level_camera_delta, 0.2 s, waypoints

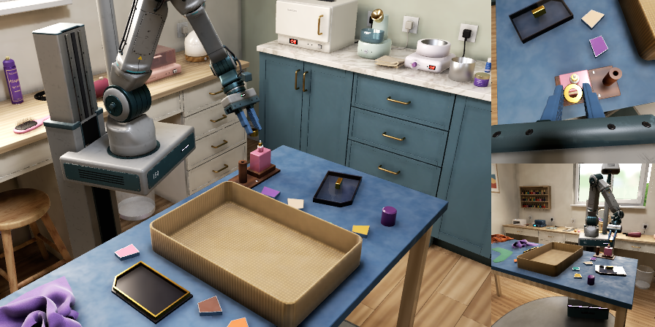R 20 639 1459, 42 79 -45, -74 0 -68, 27. Base. Camera 783, 0 46 89, 100 1 0

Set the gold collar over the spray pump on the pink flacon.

R520514475500500500473 B500500500
